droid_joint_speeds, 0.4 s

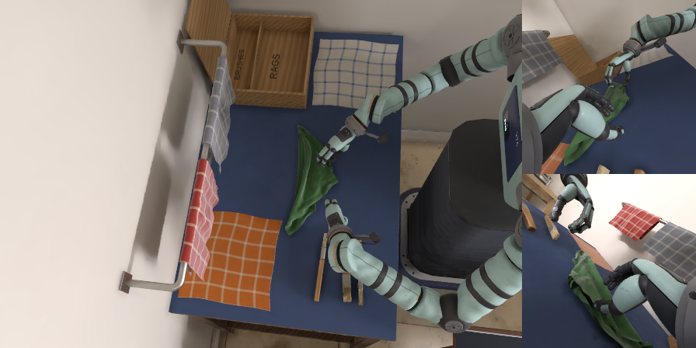R joints 23 21 -29 103 42 -44 12, 511 -27 45, 33 37 -87, 68 54 49, 30, tips 13 18 104, 18 61 105, 4 61 105. L joints 27 33 -12 98 103 -85 -2, 471 137 73, -14 -39 -91, -56 79 -25, 28, tips 13 -18 105, 18 -59 105, 3 -60 105. Torso joints 237. Base. Camera 519 560 1364, 13 -37 -92, -99 -12 -9

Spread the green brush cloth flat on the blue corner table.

[0.02, -0.06, -0.05, -0.17, -0.07, 0.16, -0.09, 0.63, 0.000, 0.000, 0.000, 0.000, 0.000, 0.000, 0.000, 0.000, 0.000, 0.00, 0.00, 0.02, -0.03, 0.06, -0.01, -0.06, 0.64, 0.000, 0.000, 0.000, 0.000, 0.000, 0.000, 0.000, 0.000, 0.000, 0.000, 0.000, 0.000, 0.000]
